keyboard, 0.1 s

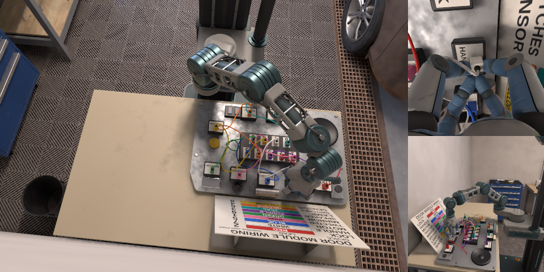R 328 1003 215, -4 100 -3, -81 -5 -59, 8, tips 0 -19 156, 24 0 158, 0 8 151, -9 0 151. Base. Camera 1074, 1 93 38, 100 -1 0

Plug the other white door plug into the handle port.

> r3 x8
